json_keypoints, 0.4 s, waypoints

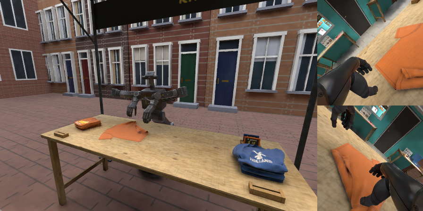R 489 4 123, 14 2 -99, 98 10 15, 80, tips 15 -1 124, 21 94 125, 4 94 125, -12 94 122, -27 92 108. L 628 255 144, 0 0 -100, -99 16 0, 49, tips 15 -15 124, 21 -79 125, 4 -79 125, -12 -80 121, -28 -82 109. Base. Camera 1649 847 545, -88 -42 -22, -43 90 0
{"right": {"points": [471.3, 2.0, 242.1, 439.6, -0.7, 116.1, 537.7, 9.0, 130.6], "thumb": [14.9, -0.5, 124.2], "index": [21.2, 94.2, 125.5], "middle": [4.0, 93.9, 125.2], "ring": [-12.5, 94.5, 121.6], "little": [-27.2, 92.1, 108.1]}, "left": {"points": [627.5, 254.5, 263.8, 593.6, 260.3, 143.7, 661.8, 248.9, 143.8], "thumb": [14.6, -14.9, 124.4], "index": [21.0, -78.9, 125.5], "middle": [3.7, -79.3, 125.5], "ring": [-12.4, -79.7, 121.3], "little": [-27.5, -81.7, 109.3]}, "base": [0.0, 0.0, 0.000]}

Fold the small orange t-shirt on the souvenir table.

{"right": {"points": [472.6, 2.6, 241.5, 440.7, -0.3, 115.5, 538.9, 9.5, 129.9], "thumb": [15.0, 0.2, 124.2], "index": [21.1, 93.5, 125.4], "middle": [4.0, 93.2, 125.2], "ring": [-12.4, 94.2, 121.6], "little": [-28.0, 95.5, 106.3]}, "left": {"points": [628.7, 255.0, 262.8, 594.5, 260.8, 142.8, 663.1, 249.4, 142.9], "thumb": [14.6, -14.6, 124.4], "index": [21.0, -79.1, 125.5], "middle": [3.7, -79.4, 125.5], "ring": [-12.4, -79.9, 121.3], "little": [-27.5, -81.9, 109.3]}, "base": [47.4, 48.7, 0.004]}
